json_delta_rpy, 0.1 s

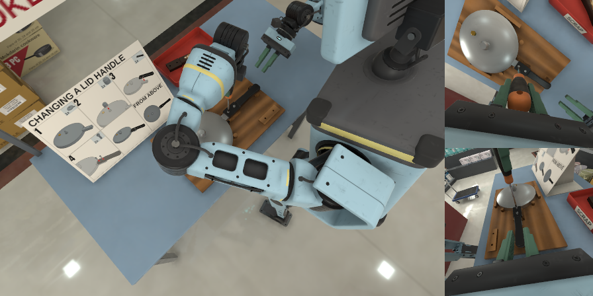R 380 -102 127, 13 83 -54, 99 -16 0, 20. L 404 74 197, 0 1 -100, 19 -98 -1, 33. Base. Camera 147 487 952, 20 -29 -94, -83 -56 0

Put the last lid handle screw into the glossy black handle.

{"left": {"position": {"x": -0.3, "y": 0.3, "z": -2.1}, "rotation": {"roll": 0.0, "pitch": 0.0, "yaw": 6.5}, "grip": 0.00}}
